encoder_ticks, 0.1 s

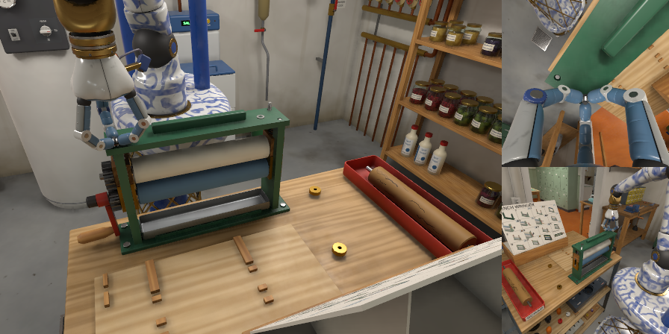R joints 37 13 20 108 -6 59 -24, 444 -138 240, 0 -1 -100, 99 16 0, 10, tips 0 -13 132, 11 6 132, -12 7 132. Torso joints 584. Base. Camera 987 -125 519, -77 34 -54, 39 92 2
2470,2201,2278,3275,1983,2723,1777,10,0,-13,132,11,6,132,-12,7,132,584,0,0,2048

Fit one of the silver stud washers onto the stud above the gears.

2469,2204,2277,3279,1982,2717,1778,0,0,-11,131,8,5,130,-8,5,130,584,0,0,2048
